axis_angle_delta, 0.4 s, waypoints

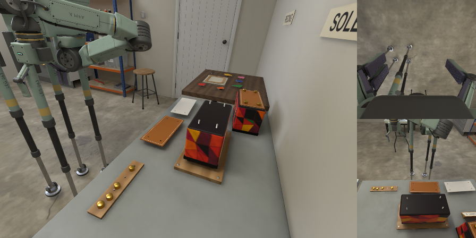R 379 -276 990, 0 0 -100, 0 -100 0, 120. Base. Camera 948 -662 1209, -24 84 -49, 95 30 6

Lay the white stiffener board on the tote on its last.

position: 0.0 0.0 0.0; rotation: 0.58 0.81 0.09 0.1
base: 5.5 -6.8 0.1
